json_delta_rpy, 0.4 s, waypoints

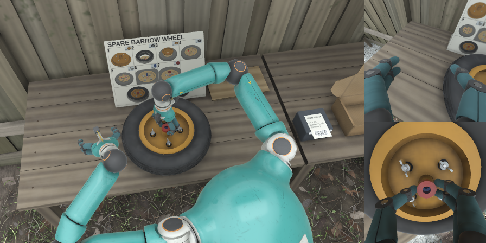R 474 -22 99, -2 -2 -100, -96 -27 3, 31, tips 0 -24 144, 12 26 147, -12 24 146. L 543 229 199, 81 -11 -58, -14 -99 -1, 105, tips 0 62 145, 12 -60 147, -12 -60 147. Base. Camera -115 395 1246, 42 -36 -84, -64 -77 1

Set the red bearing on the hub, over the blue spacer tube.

{"right": {"position": {"x": 0.0, "y": -0.4, "z": -0.2}, "grip": 0.36, "thumb": {"thumb_x": 0.0, "thumb_y": -8.6, "thumb_z": 1.1}, "index": {"index_x": 0.0, "index_y": 5.0, "index_z": 0.0}, "middle": {"middle_x": 0.0, "middle_y": 6.7, "middle_z": 0.1}}, "left": {"position": {"x": -0.1, "y": -0.3, "z": -0.2}, "thumb": {"thumb_x": 0.0, "thumb_y": 0.2, "thumb_z": -0.5}, "index": {"index_x": 0.0, "index_y": -0.7, "index_z": -0.1}, "middle": {"middle_x": 0.0, "middle_y": 0.2, "middle_z": 0.0}}, "base": {"forward": 0.0, "left": 0.1, "turn_left": 0.0}}
